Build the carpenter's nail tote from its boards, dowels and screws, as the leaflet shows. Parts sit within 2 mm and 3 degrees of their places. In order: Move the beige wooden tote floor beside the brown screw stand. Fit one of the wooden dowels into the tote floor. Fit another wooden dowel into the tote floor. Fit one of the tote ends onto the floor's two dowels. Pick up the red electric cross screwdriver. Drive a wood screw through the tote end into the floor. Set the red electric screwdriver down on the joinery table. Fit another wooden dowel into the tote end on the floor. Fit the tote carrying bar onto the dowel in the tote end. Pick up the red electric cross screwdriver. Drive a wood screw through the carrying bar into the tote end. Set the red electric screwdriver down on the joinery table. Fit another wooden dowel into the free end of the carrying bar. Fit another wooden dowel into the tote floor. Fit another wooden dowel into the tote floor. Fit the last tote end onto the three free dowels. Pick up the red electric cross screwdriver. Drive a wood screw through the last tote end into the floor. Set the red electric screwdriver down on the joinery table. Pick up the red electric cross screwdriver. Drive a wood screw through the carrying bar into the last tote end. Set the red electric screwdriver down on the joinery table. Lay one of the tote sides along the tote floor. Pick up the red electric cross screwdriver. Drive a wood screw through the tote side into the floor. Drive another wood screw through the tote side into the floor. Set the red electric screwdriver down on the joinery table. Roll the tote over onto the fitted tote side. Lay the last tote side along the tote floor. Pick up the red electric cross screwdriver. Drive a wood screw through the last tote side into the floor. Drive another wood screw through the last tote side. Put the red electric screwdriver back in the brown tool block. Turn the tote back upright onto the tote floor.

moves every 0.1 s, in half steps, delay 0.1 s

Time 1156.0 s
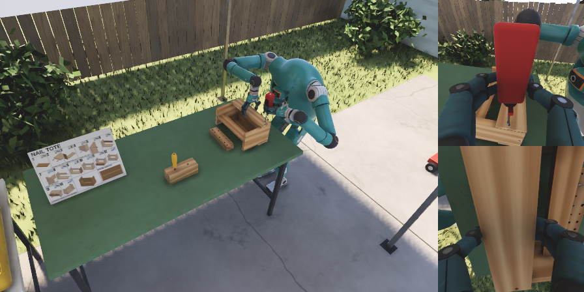C542 R566793662494600497417494444080t500447645i512544647m488545647e528742727 L587756628435522573575500566035t500527645i512475645m488475645e683789589

hold
hold
hold
hold
hold
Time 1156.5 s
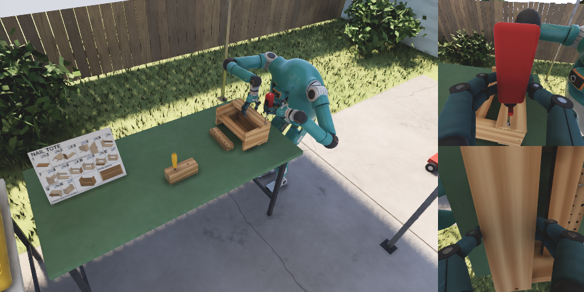C542 R566793662494600497417494444080t500447645i512544647m488545647e528742727 L587756628435522573575500566035t500527645i512475645m488475645e683789589

hold
hold
hold
hold
R498498500
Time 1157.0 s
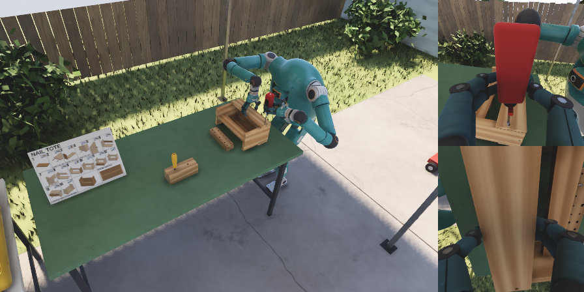C542 R566793662494600497417494444080t500447645i512544647m488545647e528742727 L587756628435522573575500566035t500527645i512475645m488475645e683789589

R498498498500498500500
hold
R498500498
hold
hold
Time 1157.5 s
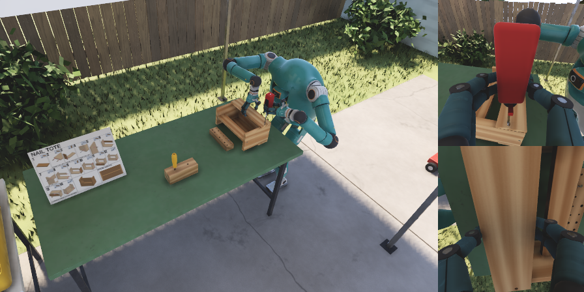C542 R565793662494600497418494444080t500447645i512544647m488544647e528742727 L587756628435522573575500566035t500527645i512475645m488475645e683789589

Lt500460480i500532486m500532487
hold
hold
hold
L500510500
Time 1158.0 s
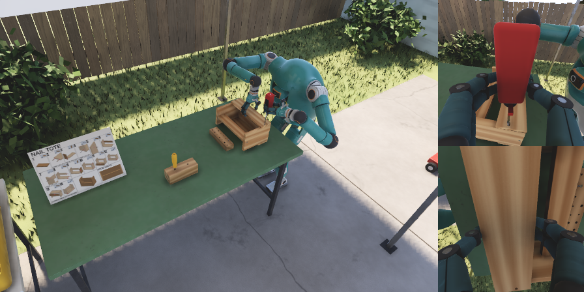C542 R565793662494600497418494444080t500447645i512544647m488544647e528742727 L587756628435522573575500566035t500527645i512475645m488475645e683789589

L500512500
L500514500
hold
L500516500
L500518500
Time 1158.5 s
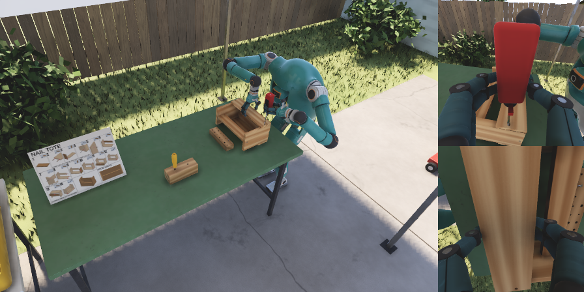C542 R565793662494600497418493444080t500447645i512544647m488544647e528742727 L587756628435522573575500566035t500527645i512475645m488475645e683789589

Lt500459477i500531488
hold
hold
L500518502
hold
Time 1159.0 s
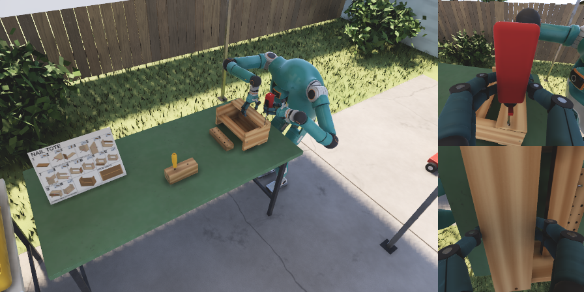C542 R565793662494600497418493444080t500447645i512544647m488544647e528742727 L587756628435522573575500566035t500527645i512475645m488475645e683790589

hold
hold
hold
L500516500
hold
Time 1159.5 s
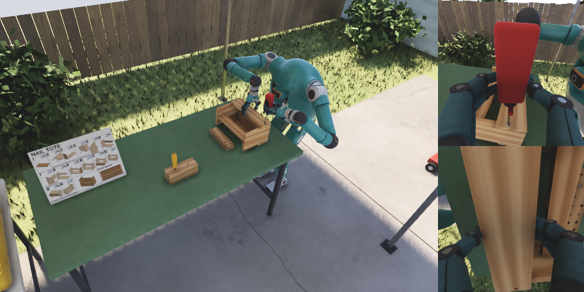C542 R565793662494600497418493444080t500447645i512544647m488544647e528742727 L587757628435522573575500566035t500527645i512475645m488475645e683790589

L500516500
hold
L500516500
hold
L500516500
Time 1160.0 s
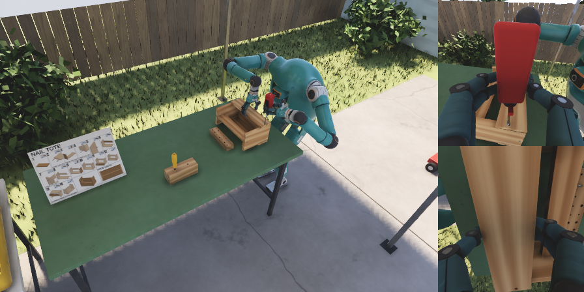C542 R565793662494600497418493444080t500447645i512544647m488544647e528742727 L587757628435522573575500566035t500527645i512475645m488475645e684790589

hold
L500516500
hold
L500516500
hold
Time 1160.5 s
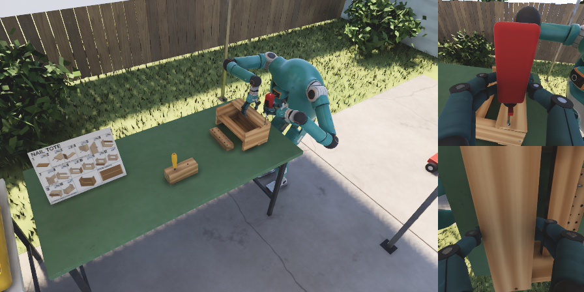C542 R565793662494600497418493444080t500447645i512544647m488544647e528742727 L587757628435522573575500567035t500527645i512475645m488475645e684790589

L500516500
hold
L500518500
hold
hold
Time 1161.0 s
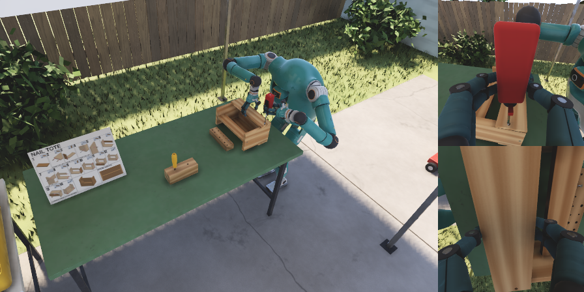C542 R565793662494600497418493444080t500447645i512544647m488544647e528742727 L587757628435522573575500567035t500527645i512475645m488475645e684790590

hold
hold
hold
L498518500
hold
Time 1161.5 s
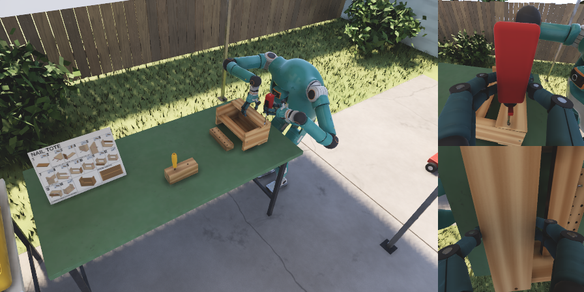C542 R565793662494600497418493444080t500447645i512544647m488544647e528742727 L587757628435522573575500567035t500527645i512475645m488475645e684790590

hold
hold
hold
hold
hold
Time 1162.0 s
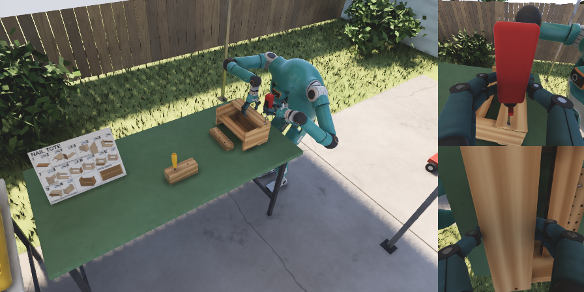C542 R565793662494600497418493444080t500447645i512544647m488544647e528742727 L587758628435522573575500567035t500527645i512475645m488475645e684790590

hold
hold
hold
hold
hold
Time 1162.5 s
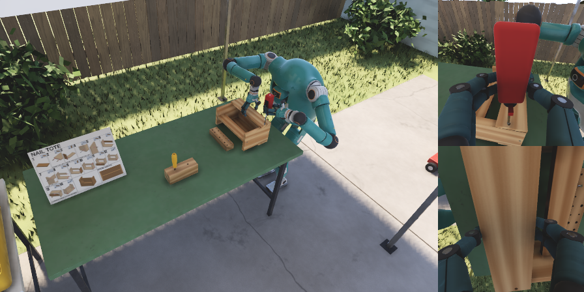C542 R565793662494600497418493444080t500447645i512544647m488544647e528742727 L587758628435522573575500567035t500527645i512475645m488475645e684790590

hold
hold
hold
hold
hold
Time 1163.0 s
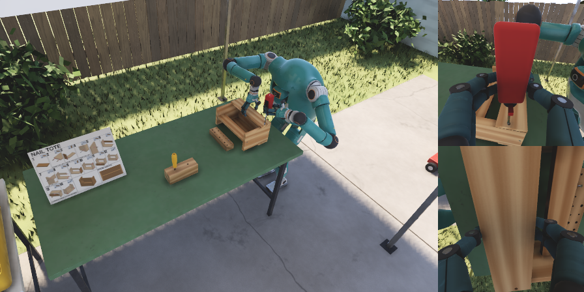C542 R565793662494600497418493444080t500447645i512544647m488544647e528742727 L587758628435522573575500567035t500527645i512475645m488475645e684790590

hold
hold
hold
hold
hold
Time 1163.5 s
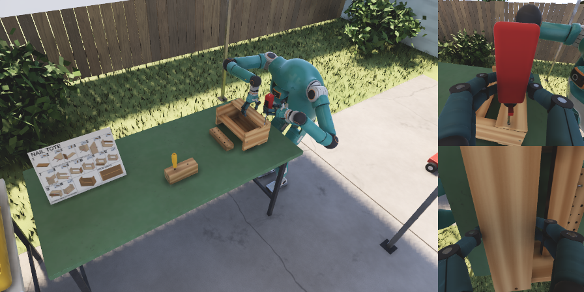C542 R565793662494600497418494444080t500447645i512544647m488544647e528742727 L587758628435522573575500567035t500527645i512475645m488475645e684790590

hold
hold
hold
hold
hold
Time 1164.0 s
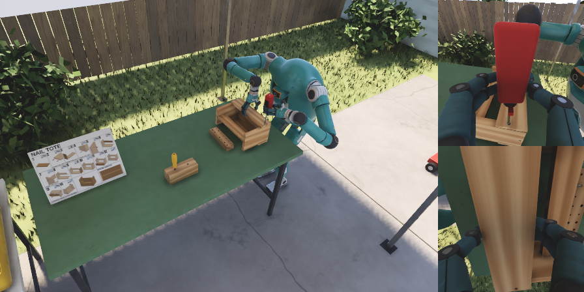C542 R565793662494600497418493444080t500447645i512544647m488544647e528742727 L587758628435522573575500567035t500527645i512475645m488475645e684790590

hold
hold
hold
hold
hold
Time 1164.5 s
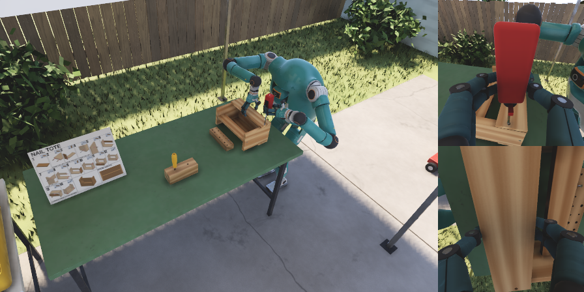C542 R565793662494600497418493444080t500447645i512544647m488544647e528742727 L587758628435522573575500567035t500527645i512475645m488475645e684790590

hold
hold
hold
hold
hold
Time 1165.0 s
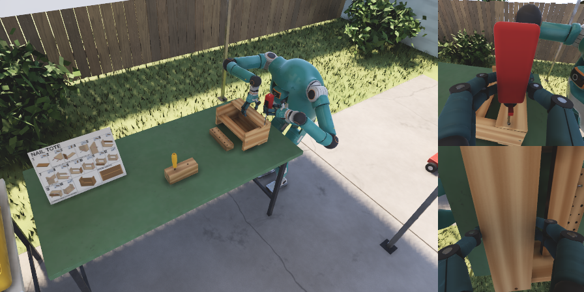C542 R565793662494600497418493444080t500447645i512544647m488544647e528742727 L587758628435522573575500567035t500527645i512475645m488475645e684790590

hold
hold
R498498500
hold
R498498498
